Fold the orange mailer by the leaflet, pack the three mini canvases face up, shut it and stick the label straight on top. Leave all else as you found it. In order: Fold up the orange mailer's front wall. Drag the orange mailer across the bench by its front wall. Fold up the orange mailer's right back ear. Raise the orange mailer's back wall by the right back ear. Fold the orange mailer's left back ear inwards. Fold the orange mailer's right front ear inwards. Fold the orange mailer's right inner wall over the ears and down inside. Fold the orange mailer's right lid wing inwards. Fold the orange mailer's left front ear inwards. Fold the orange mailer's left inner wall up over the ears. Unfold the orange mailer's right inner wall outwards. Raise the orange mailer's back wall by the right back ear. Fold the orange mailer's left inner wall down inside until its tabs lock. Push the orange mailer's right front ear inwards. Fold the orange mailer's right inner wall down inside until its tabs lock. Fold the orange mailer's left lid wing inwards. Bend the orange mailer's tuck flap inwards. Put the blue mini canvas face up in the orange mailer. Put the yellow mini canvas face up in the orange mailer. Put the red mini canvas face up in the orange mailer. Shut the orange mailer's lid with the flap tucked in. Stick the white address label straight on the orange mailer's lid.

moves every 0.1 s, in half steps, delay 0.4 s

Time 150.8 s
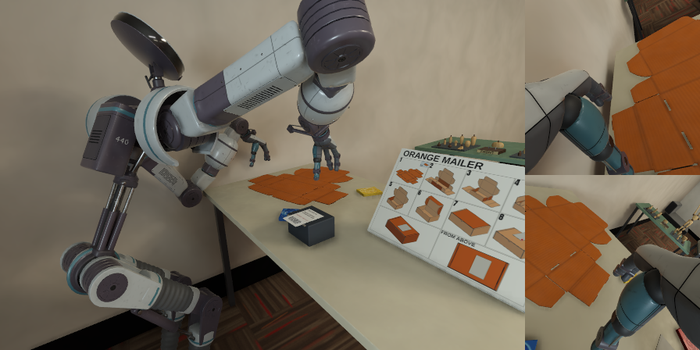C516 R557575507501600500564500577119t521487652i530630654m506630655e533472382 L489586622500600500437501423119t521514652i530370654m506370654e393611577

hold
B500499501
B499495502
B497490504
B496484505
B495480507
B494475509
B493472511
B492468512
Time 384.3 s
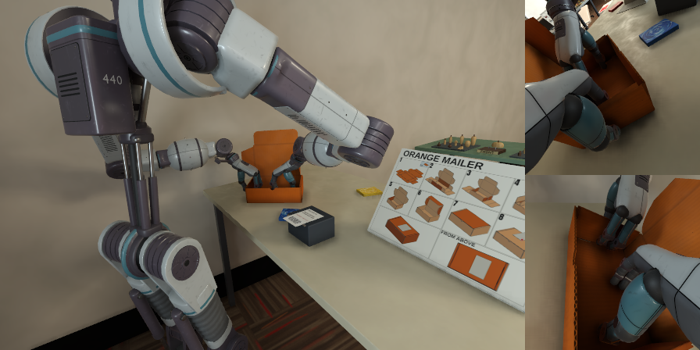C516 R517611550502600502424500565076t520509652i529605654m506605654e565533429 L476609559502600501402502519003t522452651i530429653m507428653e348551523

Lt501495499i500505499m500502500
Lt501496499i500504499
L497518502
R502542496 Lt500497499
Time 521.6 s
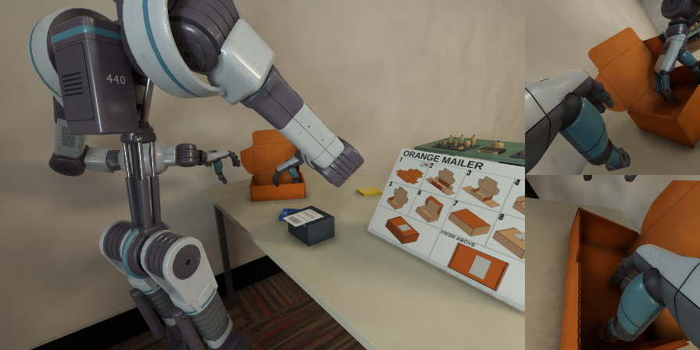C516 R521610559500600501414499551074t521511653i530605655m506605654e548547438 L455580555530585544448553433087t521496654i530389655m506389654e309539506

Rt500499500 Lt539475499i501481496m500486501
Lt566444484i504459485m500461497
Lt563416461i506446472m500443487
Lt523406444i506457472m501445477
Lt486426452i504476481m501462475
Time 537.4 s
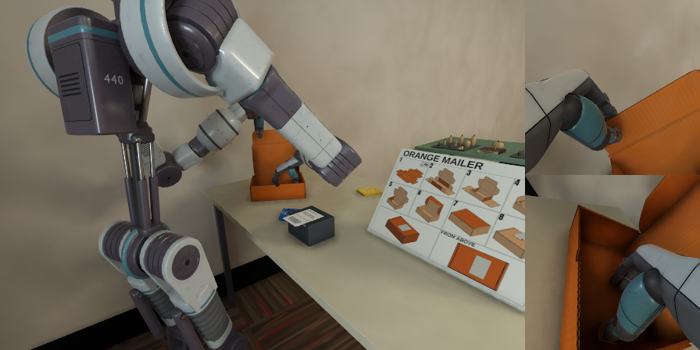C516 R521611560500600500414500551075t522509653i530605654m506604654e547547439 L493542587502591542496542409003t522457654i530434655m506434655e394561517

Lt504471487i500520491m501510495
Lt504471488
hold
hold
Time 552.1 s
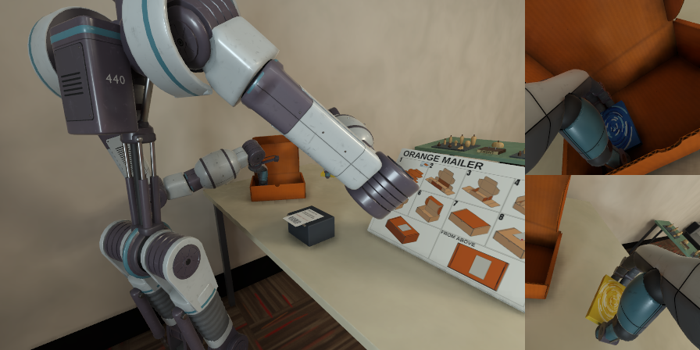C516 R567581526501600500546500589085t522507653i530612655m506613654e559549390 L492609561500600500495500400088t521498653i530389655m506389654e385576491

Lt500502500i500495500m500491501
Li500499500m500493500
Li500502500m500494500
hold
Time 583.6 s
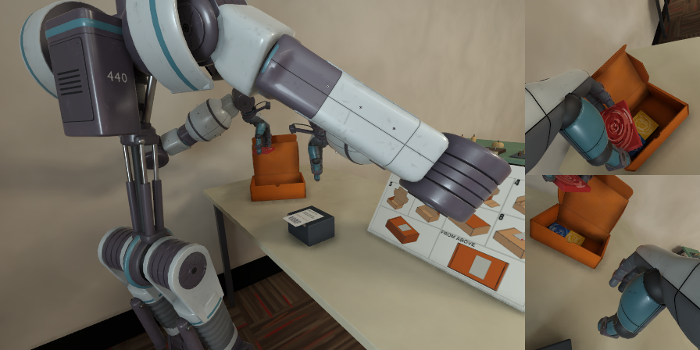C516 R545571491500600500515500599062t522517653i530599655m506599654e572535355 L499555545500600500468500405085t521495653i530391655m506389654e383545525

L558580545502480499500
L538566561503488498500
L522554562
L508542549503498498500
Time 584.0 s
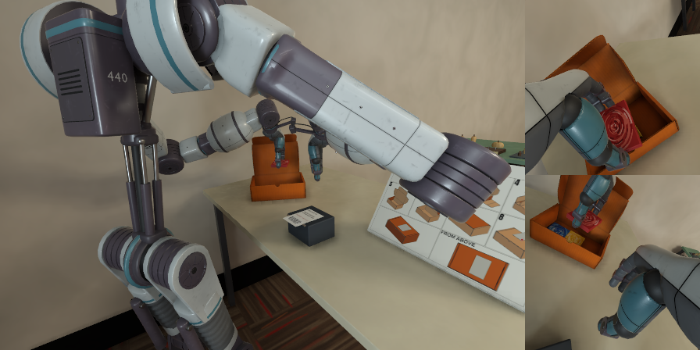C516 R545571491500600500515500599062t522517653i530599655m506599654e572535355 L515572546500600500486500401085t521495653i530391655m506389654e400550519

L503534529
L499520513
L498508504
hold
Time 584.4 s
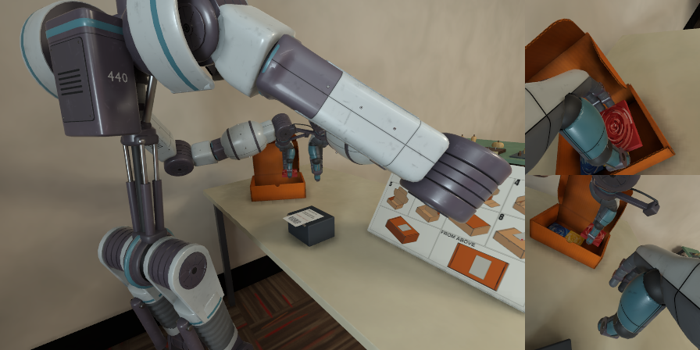C516 R545571491500600500515500599062t522517653i530599655m506599654e572535355 L525586557500600500495500400085t521495653i530391655m506389654e410551516

hold
L504524499498492501500e511502495
L512548500497486499500e523506485
L516562499497488499500
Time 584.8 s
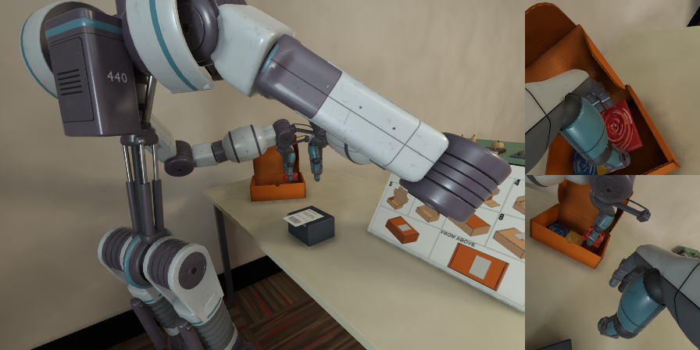C516 R545571491500600500515500599062t522517653i530599655m506599654e572535355 L525590561500600501496501400085t521495653i530391655m506389654e410551515

L514558500500494500500
L509556499
L502556499
L496538501
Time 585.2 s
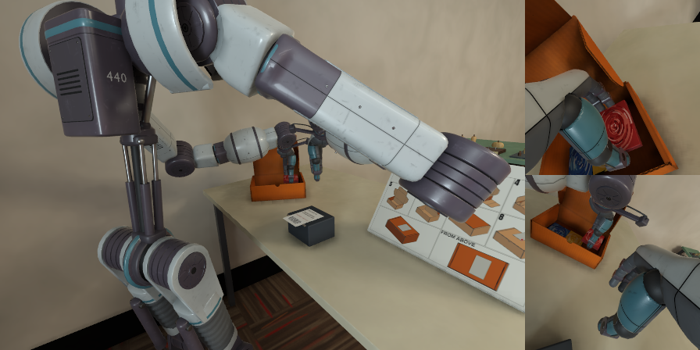C516 R545571491500600500515500599062t522517653i530599655m506599654e572535355 L526595561500600500501500400085t521495653i530391655m506389654e412552514

L491516501t501487500i500507500m500506499
L491502501t500496500i500502500m500502500
Lt500501500i500499500m500499500
hold
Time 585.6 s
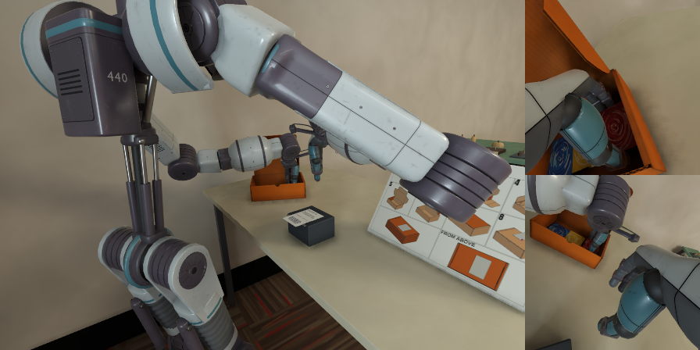C516 R545571491500600500515500599062t522517653i530599655m506599654e572535355 L528607561500600500503500400085t521495653i530391655m506389654e415555510

Li500499500m500499500
Lt500500501i500499500m500498500
Lt500502500i500496500m500496500
Lt500505500i500493500m500492500
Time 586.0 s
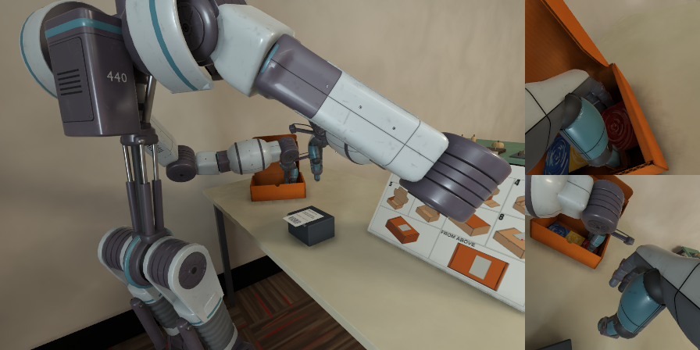C516 R545571491500600500515500599062t522517653i530599655m506599654e572535355 L527609561500600500503500400087t521497653i530390654m506388654e413555509

Lm500492501
Lt500503500m500493501
hold
Lt500499500
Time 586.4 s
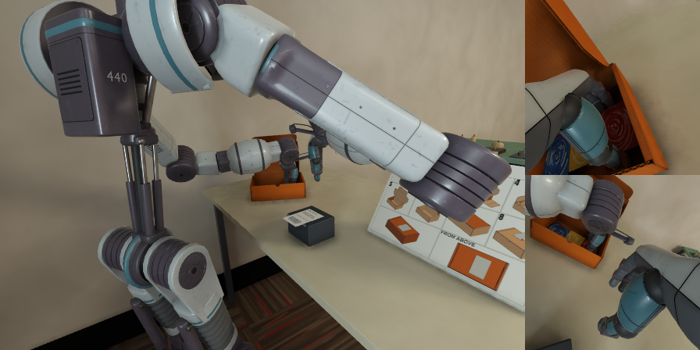C516 R545571491500600500515500599062t522517653i530599655m506599654e572535355 L527609561500600500503500400091t521499654i530388655m506387654e413555509

hold
Lm499498500
hold
L500496500m499499500
L494464499e494490513
L492428498m500502500e491484523
L491404497m501503500e490480525
L486408490498500501500e493482522
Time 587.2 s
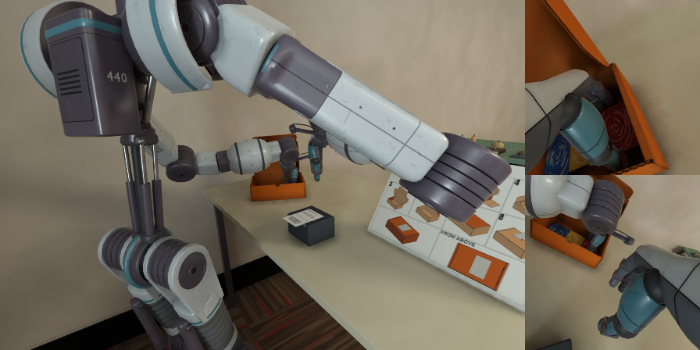C516 R545571491500600500515500599062t522517653i530599655m506599654e572535355 L527609561500600501503501400101t521502653i530382655m506380655e413555509

L479418475e487490516
L469428460e478498510
L456450443e466510499
L446466435t500499500i500502500m500501500e457516492
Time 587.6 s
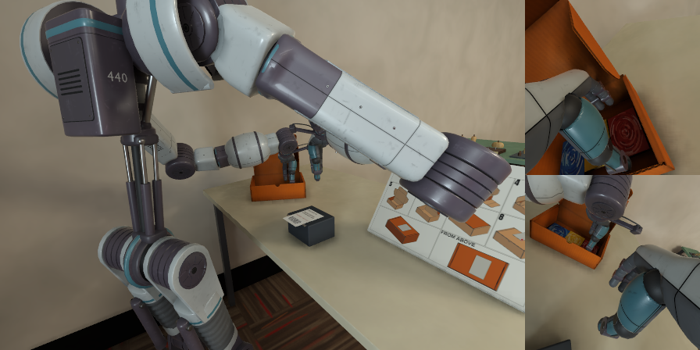C516 R545571491500600501515499599062t522517653i530599655m506599654e572535355 L525597560501600501504500400100t521502653i530382655m505380655e411553513

L429484451t500495500i500505500m500505500e441516493
L418496473i500505500e427514498
L411500489t500495500i500505500m500505500e418510499
L411502489t500496500i500505500m500505500e417506497
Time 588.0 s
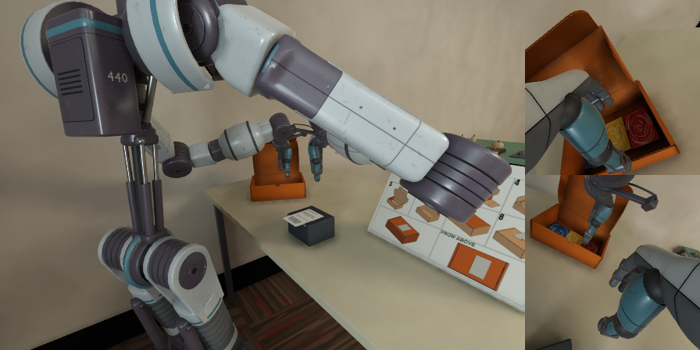C516 R545571491500600500515500599062t522517653i530599655m506599654e572535355 L519583553501600500503500400100t521502653i530382655m506382655e406553515

L411502492498502501500t500496500m500505500
L411504496498508501500t500493500i500505500m500502499
L411504503499520503500t500499500i500501500m500501500
R499494506t500501500i500499500m500499500 L411504510499530503500t500498500i500502500m500501500e375468510
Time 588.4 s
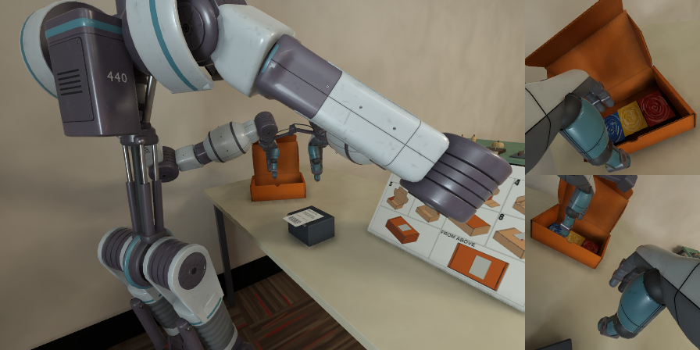C516 R545571491500600501515500599062t522517653i530599655m506599654e572535355 L503581545501600500504500400090t522497653i530388654m506386655e392556514

R491472527502500499500 L412508519498536501500t500501500i500499500e369456512
R482458550 L416508529497538499500e370446509
R472452574 L420510538497538499500e375440506
R467448588499498498500 L426512548499538498500e386434505
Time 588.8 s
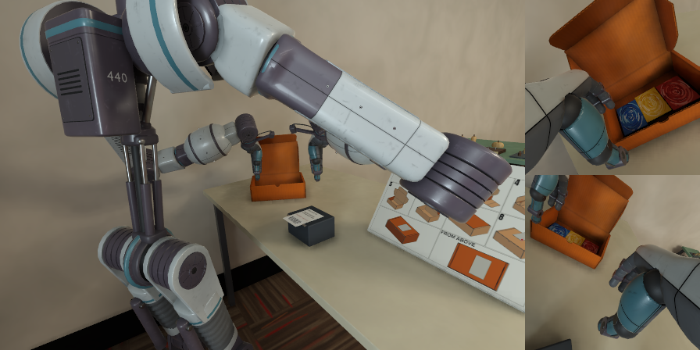C516 R545571491500600501515499599062t522517653i530599655m506599654e572535355 L485581544500600500497500400079t522491653i530393654m506391654e372555513

R463442596499496498500 L440514561499538498500e405434508
R463442596500496500500 L454514573499538498500e427436509
R463442596500496500500 L468512583499538498500
R463442596500496500500 L479514585499536498500
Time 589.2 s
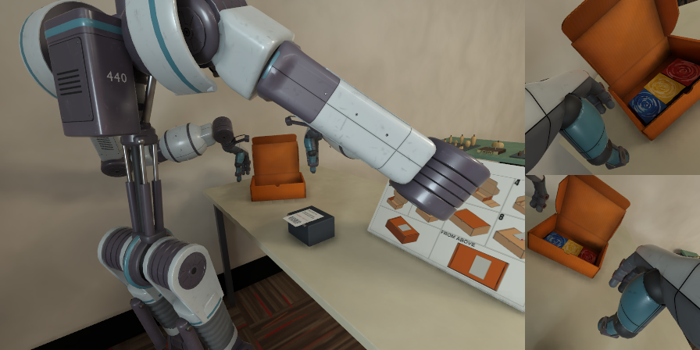C516 R542564500500600502515498599060t522518653i530598655m506598654e572539367 L468582549499600500471500404080t522492653i530392654m506392654e346545515

R460442596500496500500 L498520580498536494500
R460444596502496499500 L516524576497536492500
R458448597502496499500 L529526574498534489500
R454454597 L534526573498534489500
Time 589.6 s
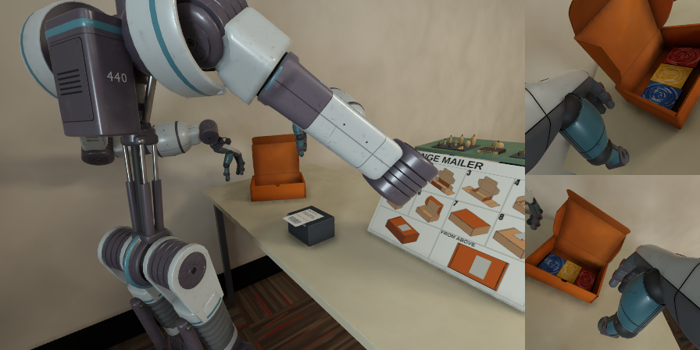C516 R534552520500600501512499599060t522518653i530598655m506598654e569543395 L458585563498600501446500416080t522492653i530392654m506392654e330532517

R449458598500496500500 L533528572498534489500
R445462598502496499500 L532526575498534489500
R442464598502496499500 L534528573499534491500
R442470598 L539526570499534491500
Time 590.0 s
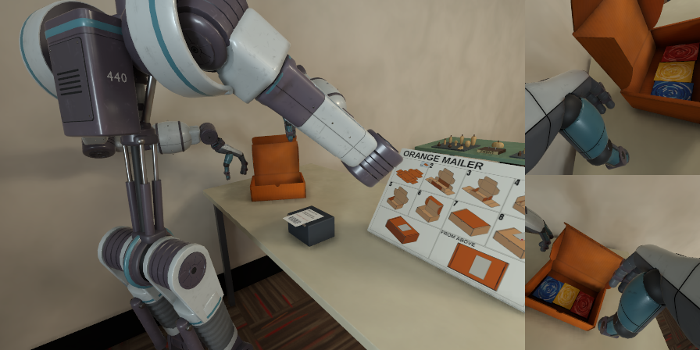C516 R525540540501600501509499600060t522518653i530598655m506598654e564541421 L460590579501600499426501433080t522492653i530392654m506392654e331528522

R447472602503496501500 L550520544498536489500
R451482601 L563516516495536489500
R468498590503498501500 L582518494493536490500
R484516578 L598518486495536492500e614520516
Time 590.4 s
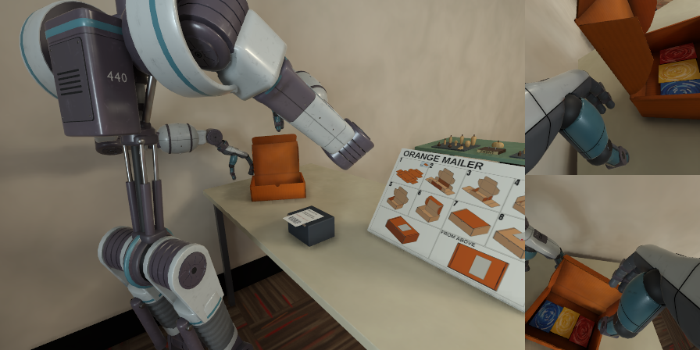C516 R514532560501600500507500600060t522518653i530598655m506598654e555535445 L466596593506600496412504453080t522492653i530392654m506392654e342527528

R498526559 L598520481496534493500e614514514
R503524541 L587514484496530493500
R504512521 L563510483498518497500
L544506483499506498500
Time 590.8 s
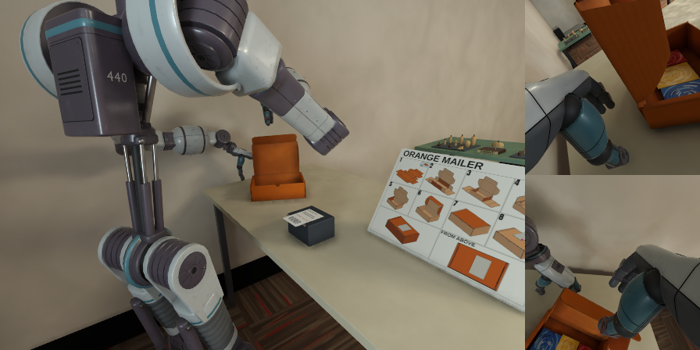C516 R504528580501600500504500600060t522518653i530598655m506598654e545528462 L479600599512599491403509477080t522492653i530392654m506392654e359530532

L519502490
hold
hold
hold
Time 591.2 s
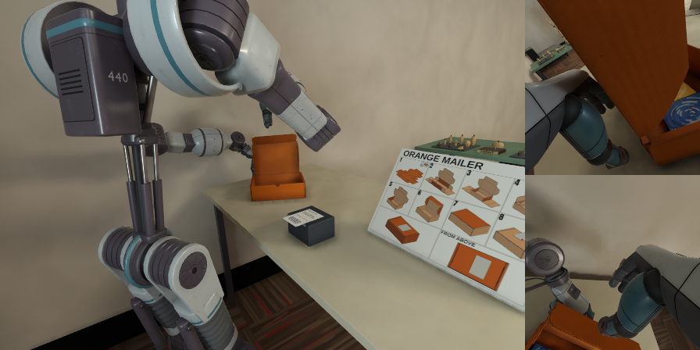C516 R504532590500600500504500600060t522518653i530598655m506598654e540526467 L497603595514598484401513497080t522492653i530392654m506392654e380533534

R501524502500498500500
R498544501
R498556497
R498548494498500501500
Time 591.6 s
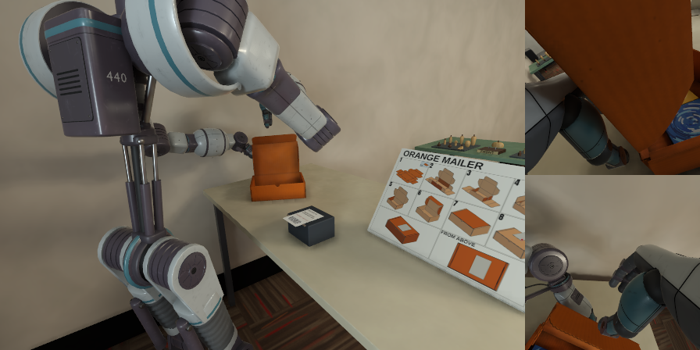C516 R504532590501600501504499600060t522518653i530598655m506598654e540526467 L500603593514598485401513497080t522492653i530392654m506392654e382533534

R497534485496500501500
R498524475494500502500
R498516468493500500500
R500516467493500500500
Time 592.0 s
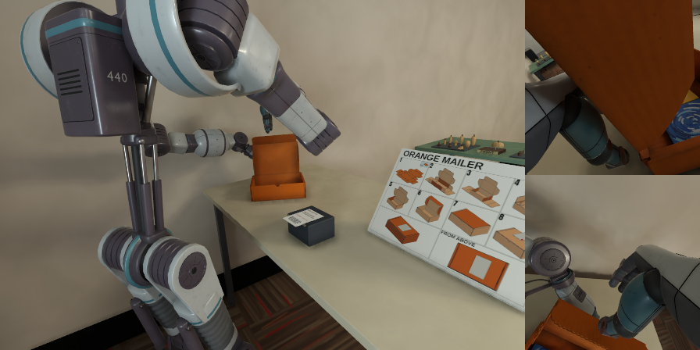C516 R504540590501600501504499600060t522518653i530598655m506598654e540530465 L500604593514598484401513497080t522492653i530392654m506392654e382533534

R497516471493500500500
R500520474494500502500
R501522476494500502500
R501524476493500500500t500501500i500498500m500498500e510506486
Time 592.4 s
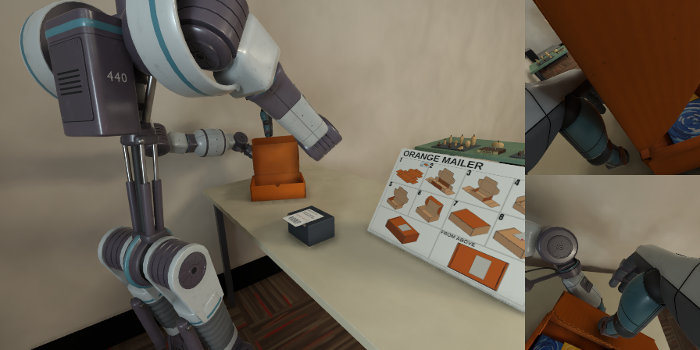C516 R503545585500600497504503600060t522518653i530598655m506598654e540533461 L500603593514598485401513497080t522492653i530392654m506392654e382533534

R499530477493500500500t500502500m500499500
R499536477493500500500t500508499i500495499m500497499
R500540481493500500500t500516498i500490499m500495499 L499502491
R498538487t501518497i500488499m500493499 L498504482498500501500
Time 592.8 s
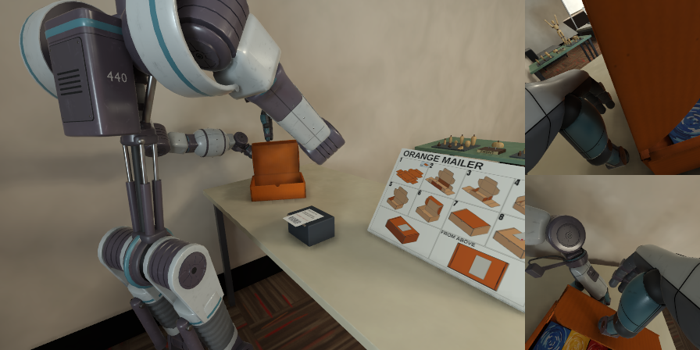C516 R503549579500600493504507600059t522519653i530598655m506598654e542536458 L500603593514598484401513497080t522492653i530392654m506392654e382533534

R500534488503500501500t501523495i500484498m500490499 L497504478
R499532484510500501500t501516497m500491499 L499504479497500499500
R500530474516500499500t499488502i500506501m500501501 L499504479
R500532464522498497500t499482503i500511502 L499504479
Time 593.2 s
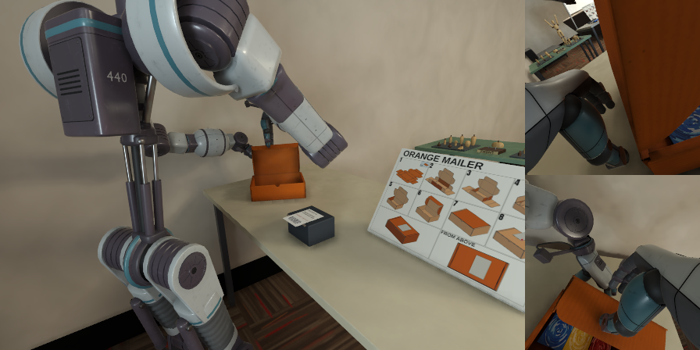C516 R503555574500599488504512599047t522526652i530593654m506595654e543538455 L500603593514598485401513497080t522492653i530392654m506392654e381533534

R500532457526498500500t499479503i500512502
R499528458526500500500t500486502i500503501 L499500496
R500528460526500500500i500499500 Lt500501500
R498532461528500499500t501497500
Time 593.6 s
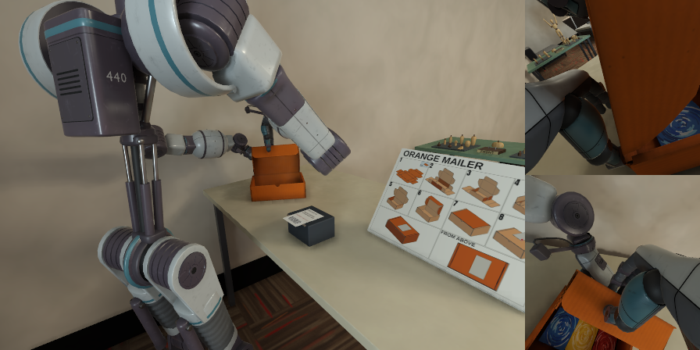C516 R503561571500600493504507600026t522538651i530583653m506586653e544543449 L499604588514598483401513496080t522492653i530392654m506392654e379535532

R498536461529500500500t501501499
R499536462529500500500t500508499i500497499
R500536467526500500500t501513499i500495499m500498500
R500536474523500499500 Lt501501500
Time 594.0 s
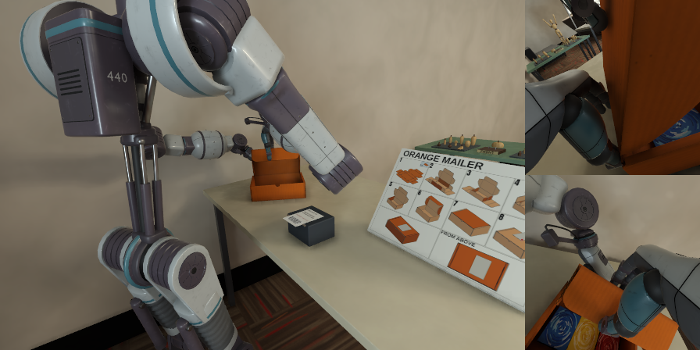C516 R503566564501599511503489599055t521516654i530593655m506591654e547552432 L499605586514598483401513496080t521492653i530392654m506392654e377535532

R500536478523500499500
R500538478523500499500t500507499
R499544477526500500500m500498500e477530424
R500548478528500499500
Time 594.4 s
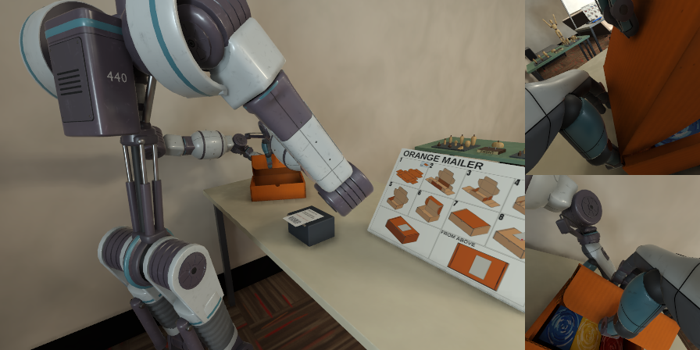C516 R503572557501595530503470595053t521518653i530591654m506592654e546560414 L499605586514598483401513496080t521492653i530392654m506392654e377535532

R499544484523500499500m500499500
R501534490519500500500
R501526497514500500500t500504500i500499500 Li501500501
R501524497512500500500t500503500m500501500 L500502500
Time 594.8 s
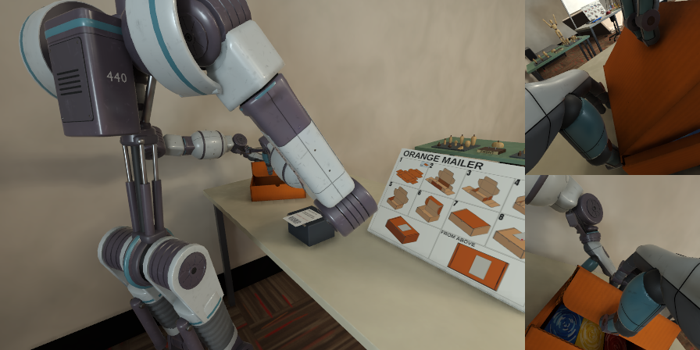C516 R502579552502589546503454589047t521522653i530589654m506590654e543566399 L499605586514598483401513496081t521493653i530392654m506392654e377535532

R502516499i500500501
Rt500502500
R502504503502500499500i500501500 Lt501500500i500497500
Lt501496500i500500499m500501500
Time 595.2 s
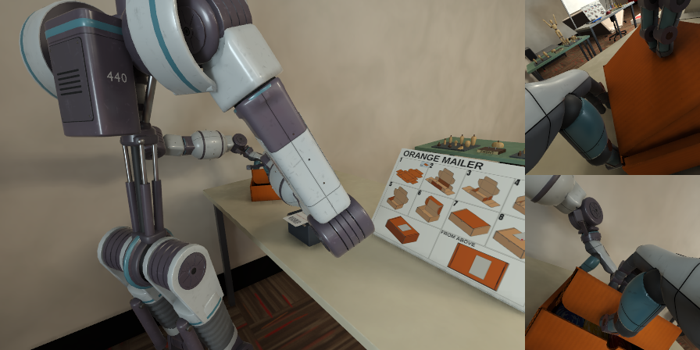C516 R502585550502582558502442582047t521522653i530589654m506589654e536571388 L499604586514598483401513496081t521493653i530392655m506392654e377535532

Lt501492500i500503500m500503500
R501500504t500502500m500501500 Lt501491500i500504500
R501500504498502501500t500503500i500499500m499500500 Lt501495500m500501500
R499498503488502500500m500499500 Lt501500500
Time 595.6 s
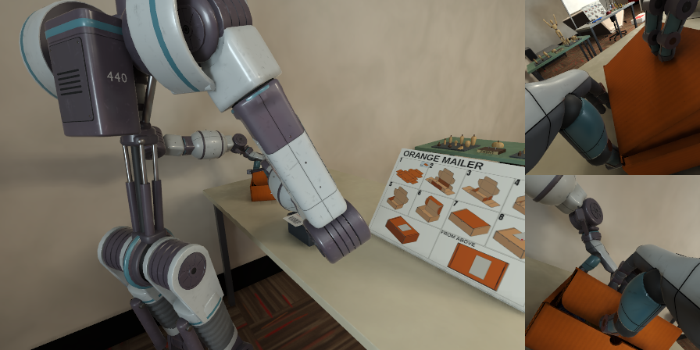C516 R502587549502580560502440580049t521521653i530590655m506590654e534572386 L499604587514598483401513496081t521493653i530391655m506392654e377535532

R498496501478500500500t501504499i500498500m500499500 Lt500503500m500499500
R497496499472500501500i500497500 Lt500504500i501501500
R498500497469500501500t501505499 Li501500500m500499500
R497500495469500501500t500506500i500496500 Lt500503500m500499500
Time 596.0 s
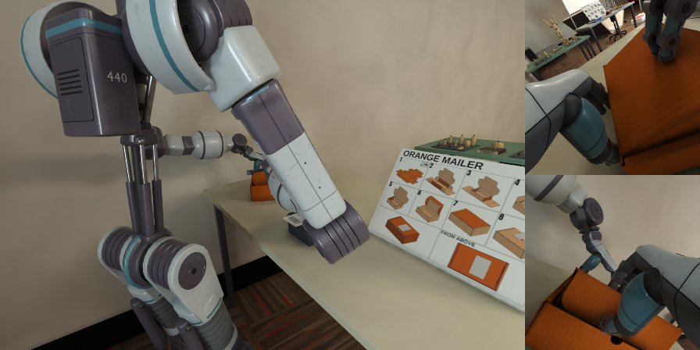C516 R502587549502580560502440580049t521521654i530590654m506591654e533572386 L499604586514598483401513496072t521486653i529393655m506394654e377535532

R498502494471498500500t500507499i500496499m500497499e536472544 Li500499500
R499506491472498501500i500496499m500496499
R502508492471500503500t500504500 Lt501503500i500498499m500499500
R501514490468500502500t500501500i500500501m500499500
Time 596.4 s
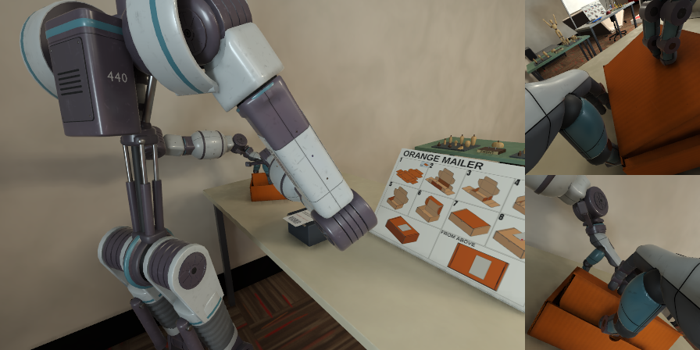C516 R502587548502589545503455589050t521521653i530590655m506592654e540568393 L499605586514598483401513496075t521489653i530394655m506393654e377535532

R500510493477500501500t500497501i500505501m500502501 Li500499500
Ri500506501
Ri500505500
Ri500501500
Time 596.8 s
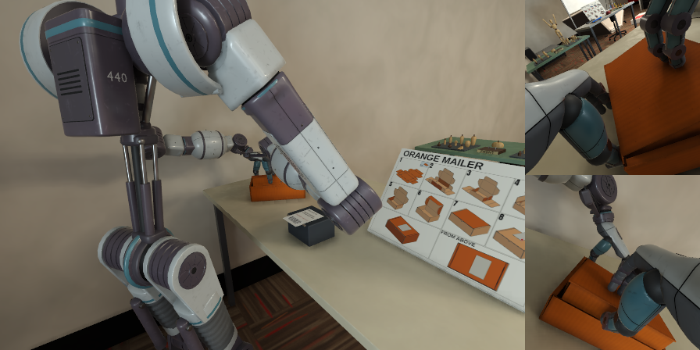C516 R501588546501596527503473596041t521527652i530587654m506590654e546563402 L499605586514598483401513496078t521491653i530393655m506393654e377535532

R500500500m500501500
R501498497490500499500m500501500
R498504489477500501500
R498512489474500500500
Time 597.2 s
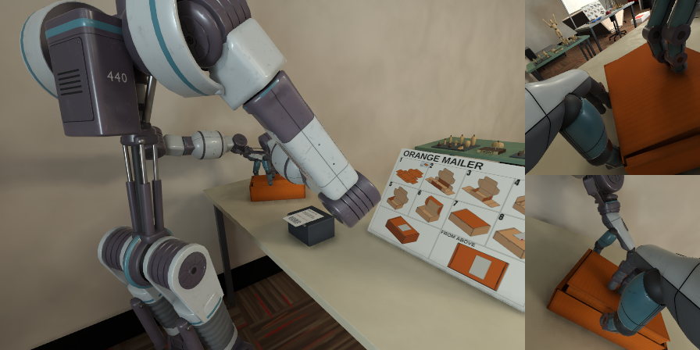C516 R501590544501599517503483598047t521525653i530593655m506591654e547562406 L499605586514598483401513496081t522493653i530392655m506392654e377535532

R497522492481500500500m500499500
R498516497490500499500
R499506498496500501500i500499500
hold
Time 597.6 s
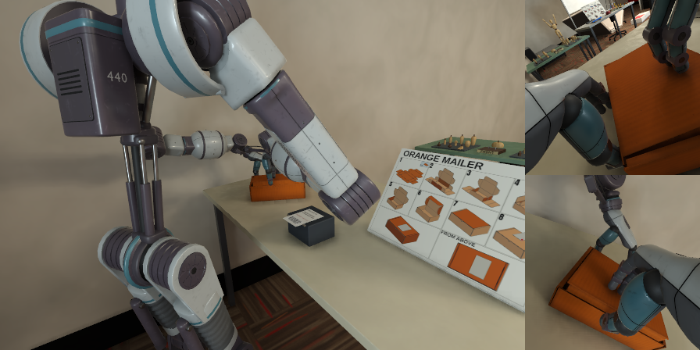C516 R501589543501599510503490599048t521524653i530592655m506593655e548561409 L499604586514598483401513496081t522493653i530392655m506392654e377535532

hold
Ri500499499
R501506502
R501510502
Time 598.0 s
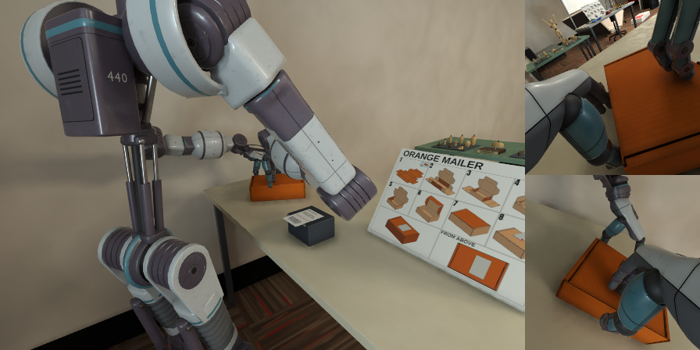C516 R501592542501600501503499600048t521524653i530593655m506592655e547560412 L499605586514598483401513496081t522493653i530392655m506392654e377535532

R500512500
R501514497i500501501
R501514497
R502516499
R500516500i500502501
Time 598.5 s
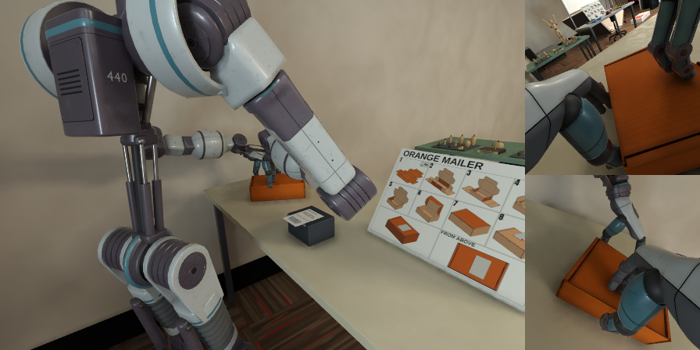C516 R501593542500600501503499600046t521524653i530591654m506591654e547560412 L499605586514598483401513496081t522493653i530392655m506392654e377535532

hold
Rm500502501
Ri501503501
hold
